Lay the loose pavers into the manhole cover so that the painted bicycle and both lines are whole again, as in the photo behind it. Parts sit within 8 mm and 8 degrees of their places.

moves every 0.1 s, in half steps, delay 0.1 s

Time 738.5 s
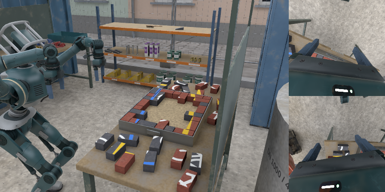C524 R387626542500600500516500599110e318587515 L426640638499600500516500599110e388598701

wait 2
R500502500e500496498 L500502500e500496502
Re499490494 Le503490503
Re500484492 Le505486505
Re500482492 Le506482507
Re500478490 Le506480507
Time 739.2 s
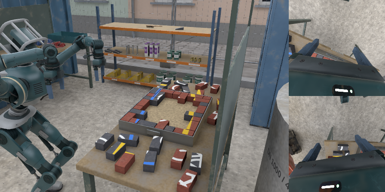C524 R387626542500600500516500599110e318585514 L426641638499600500516500599110e389596702

Re500474490 Le508476506
Re502472489 Le508474506
R500502500e502472489 Le508472506
Re502470489 Le508474506
Re502472489 Le507474505
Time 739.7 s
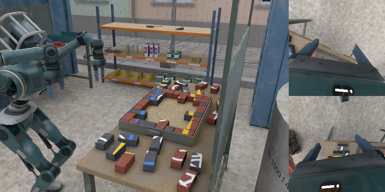C524 R387627542500600500516500599110e318578512 L426641638499600500516500599110e391589703

Re502472491 Le507474505
R500500500e503474493 Le507478503
Re503478493 Le505480503
Re503482493 L500498500e504484501
R500498500 Le502486502
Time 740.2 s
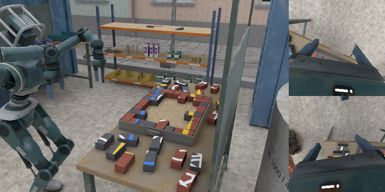C524 R387627542500600500516500599110e319571510 L426641638499600500516500599110e392583704

R500498500
hold
hold
hold
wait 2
R477510472500516500500
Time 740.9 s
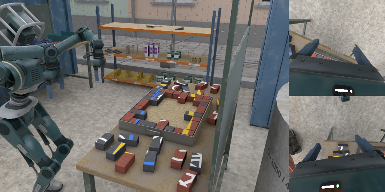C524 R387626542500600500516500599110e319570509 L426641638499600500516500599110e393581704

R454526443500536500500
R437548422500560500500
R435560421500576500500
R450554444500564502500
R470538466498542502500
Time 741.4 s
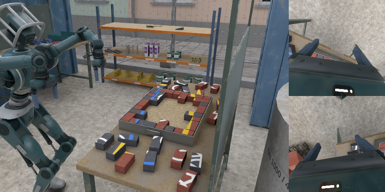C524 R376635527501600500553499585110e305583500 L426640638499600500516500599110e393581704

R480526474498530500500
R480524476498528500500
R480526476500526500500
R480526476500526502500
R480528476500528502500e478536495
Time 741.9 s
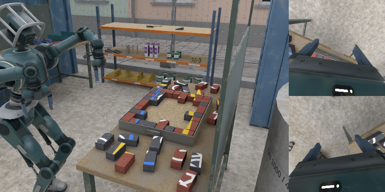C524 R369643519501600500577500564110e298598495 L426640638499600500516500599110e393581705

R477534472498534500500
R472538467498540500500e452436523
R470540466500542500500e457434528
R472540466500542500500
R466548461500540500500
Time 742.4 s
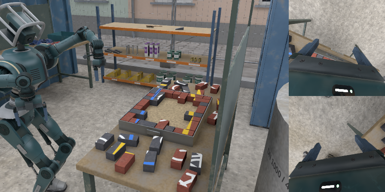C524 R363653512500600500593500536110e289593498 L426641638499600500516500599110e393581705

R463556455500536500500
R472540467500524500500
R489516486
hold
hold
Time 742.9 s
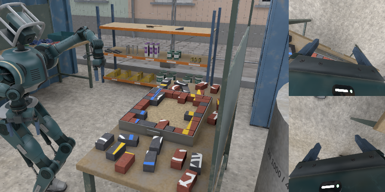C524 R356663503500600501599500511110e284588502 L426640638499600500516500599110e393581705

hold
Re497516495
Re493536489
Re491546488
Re489550488
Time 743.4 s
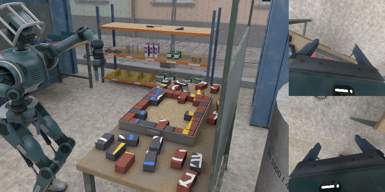C524 R356663503500600500599500511110e283591501 L426640638499600500516500599110e393581705

Re493548489
Re498538492
R500502502e501534494
Re499536494
Re497536495
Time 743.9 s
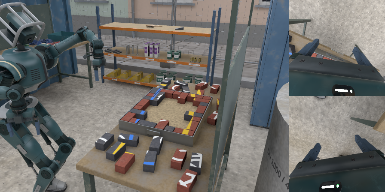C524 R356663503500600500599500511110e281602499 L426641638499600500516500599110e393581705

Re499530496
Re499530496
Re503526497
Re503524497
R500500500e503524497
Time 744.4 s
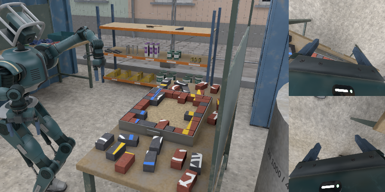C524 R356663503500600500599500511110e281610498 L426641638499600500516500599110e393581705

Re503524497
Re504526499 Le502502500
Re502524500
Re502522502
Re504526501
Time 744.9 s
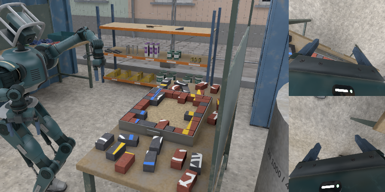C524 R356663503500600500599500511110e282617497 L426641638499600500516500599110e393582705

Re506526501
Re506524501
Re504524501
hold
R500500502
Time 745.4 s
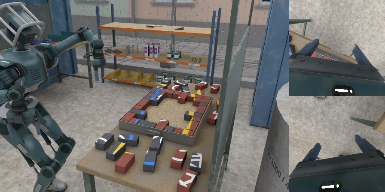C524 R356663503500600500599500511110e283624497 L426640638499600500516500599110e393581705

hold
hold
hold
B502499503
B508495510
B516490521
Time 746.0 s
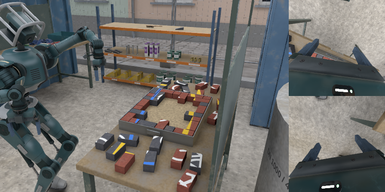C524 R357663503500600500599500512110e284624497 L426640638499600500515500599110e393581705

B525485533
B534480544
B542476553
B548473560
B553471567
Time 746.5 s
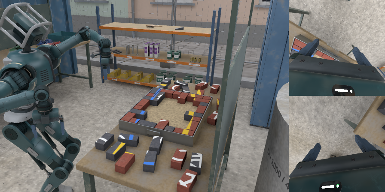C524 R391663501500600500596500526110e314624485 L439640644500600500500500600110e396581705

B557469573
B560468576
B561467578
B561467578
B560468576
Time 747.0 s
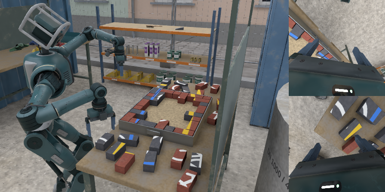C524 R452663509500600500586500552110e381624473 L459640660499600500473500596110e401581707

B557470572
B553472567
B547474561
B540477552
B533481543
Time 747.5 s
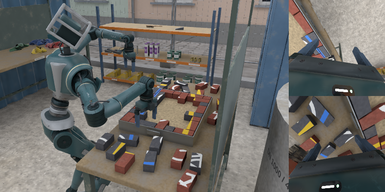C524 R504663532500600500570500571110e446624480 L473641680499600500450500587110e405581711

B525485532
B516490521
B507495510
hold
hold
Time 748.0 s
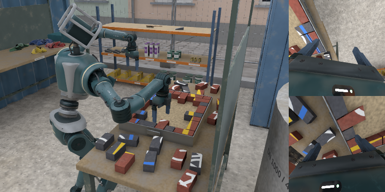C524 R520663542500600500564500577110e472624487 L477641687499600500443500582110e406581712

hold
hold
R511504469500518500460
R524508435500538500460
R535516410500562500460
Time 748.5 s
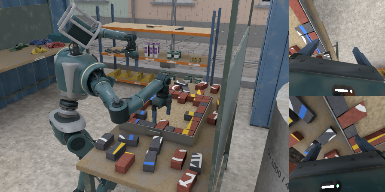C524 R521663540500600500567500574109e470624486 L476641687499600500443500582110e406581712

R539524401500580500500e469518491
R540530396498590500500e474520494
R538536399498592500500e483512496
R539542401498592500500e491504498
R538546405498588498500e496504499
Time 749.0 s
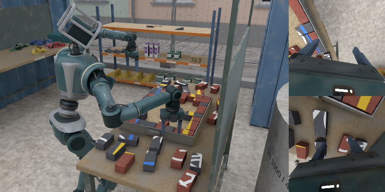C524 R532671512499600500600501504069e463628484 L476641687499600500443500582110e406581712

R531552421498570498500e498504500
R523552439500550498500
R515536468500526498500
R506520490
hold
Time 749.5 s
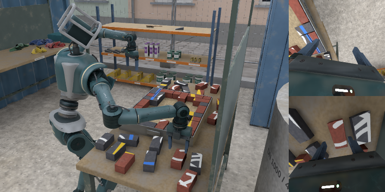C524 R538682496500600501590500457069e464629484 L476640687499600500443500582110e406581712

hold
R500500500
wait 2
R503510497500498500500
R505518497500496500500
R505524497500496500500
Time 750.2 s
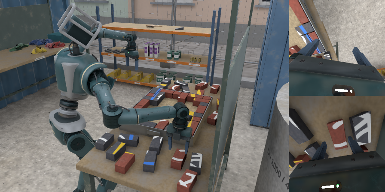C524 R538683496500600500591500458069e464629484 L476640687499600500443500582110e406581712

R504528499
R502524500500498500500
R500518500
R500510500
R500506500
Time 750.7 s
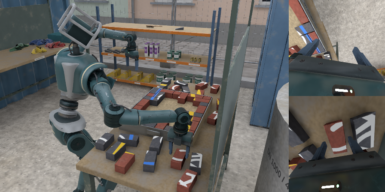C524 R539690495500600500592500460069e465628484 L476640687499600500443500582110e406581712

hold
hold
R500500500500500500472
hold
hold
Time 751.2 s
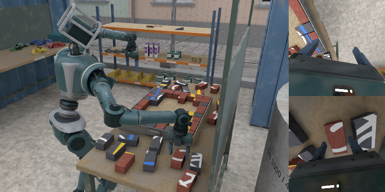C524 R539690495500600500592500460067e465628485 L476640687499600500443500582110e406581712

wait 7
R498500500
hold
hold
R498468500e498506500
R498434502e500502500
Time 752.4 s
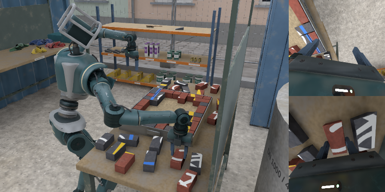C524 R539690495500600500592500460052e465628484 L476640687499600500443500582110e406581712

R499402515e502496500
R495390532e506492501
R486406563e509496502
R476436594e513488503
R470466612500502500500e511484502
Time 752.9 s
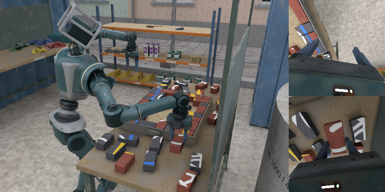C524 R537669502500600500592500460052e465628485 L476640687499600500443500582110e406581712

R470484618
R470494620
R471496622
R469496622500502500500
R469496622
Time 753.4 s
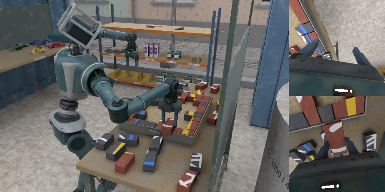C524 R529665532500600500591500459052e471623486 L476640687499600500443500582110e406581712

R469498622
R470498620
R470502620502502500500
R471506615
R475518598e562468564
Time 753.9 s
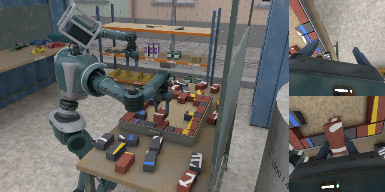C524 R521665564500600500591500458052e488615496 L476640687499600500443500582110e406581712

R482526572500500500500
R491520539
R497512513
R500502502
hold
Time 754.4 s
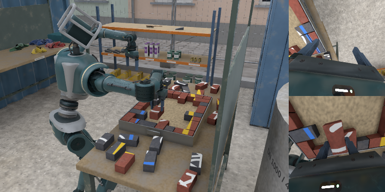C524 R517671580500600500591500458052e498610507 L476640687499600500443500582110e406581712

hold
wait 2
R498508502
R499518504
R499520504
R500516502
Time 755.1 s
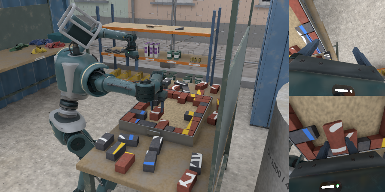C524 R517673580500600500591500458052e499610507 L476640687499600500443500582110e406581712

R500518500
R500524498
R500526500
R498526500
R498520500
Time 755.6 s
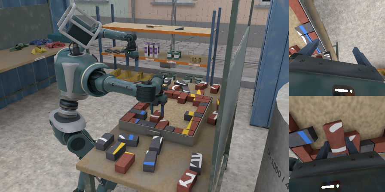C524 R517680580500600500591500458052e499611508 L476640687499600500443500582110e406581712

R500516500
R500510500
R500504500
hold
hold
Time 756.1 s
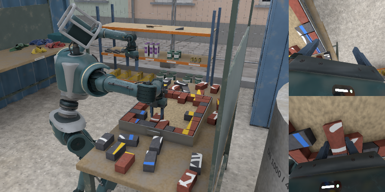C524 R517684580500600500591500458052e500612509 L476641687499600500443500582110e406581712

R500500500500500500516
hold
hold
hold
hold
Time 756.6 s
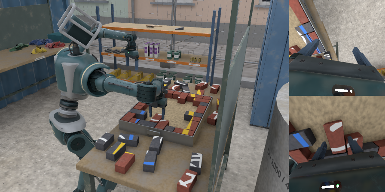C524 R517685580500600500591500458068e500612509 L476640687499600500443500582110e406581712

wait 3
R497470488
R496444472500498500500
R490444437500494500500
R485462401500492500500
R481480381500490502500
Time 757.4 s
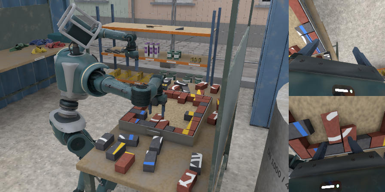C524 R515675571500600500592500461068e494613502 L476641687499600500443500582110e406581712

R480492377500488502500
R480500377500488500500e377552440
R482502377500488500500e381550458
R482502377500488500500e387538471
R483502375498488500500e393528480
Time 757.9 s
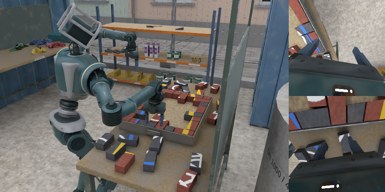C524 R511673538500600501595500470068e463625483 L476640687499600500443500582110e406581712

R481502375498490500500e400506486
R482504377500490500500e412488492
R482508377500488500500e423490497
R483516381498488500500e437502502
R486530403498492500500
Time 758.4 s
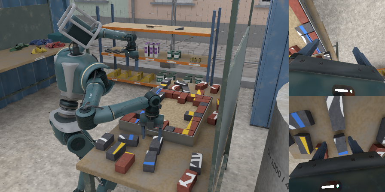C524 R506674505500600501598500480068e437628480 L476641687499600500443500582110e406581712

R491538432
R496530466
R499518488
hold
hold
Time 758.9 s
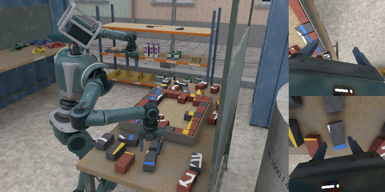C524 R504681492500600500598500482068e430628481 L476641687499600500443500582110e406581712

hold
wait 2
R502510498
R501522496
R501530496e500512502
R501532496
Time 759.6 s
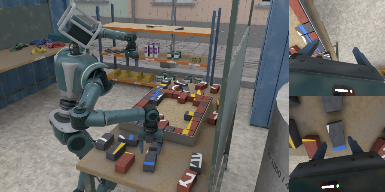C524 R504684492500600500598500482068e430628481 L476640687499600500443500582110e406581712

R502528498
R500522500
R500514500
R500506500
R500502500
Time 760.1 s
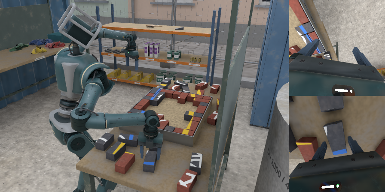C524 R504690491500600500598500482068e430630481 L476640687499600500443500582110e406581712

hold
R500500500500500500473
hold
hold
hold
hold
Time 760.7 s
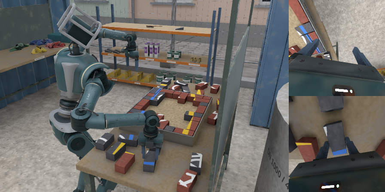C524 R504690492500600500598500482052e430630481 L476640687499600500443500582110e406581712

hold
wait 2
R500468500
R500434502e500490498
R502402516500502498500e503486497
R504390534500506498500e511464493
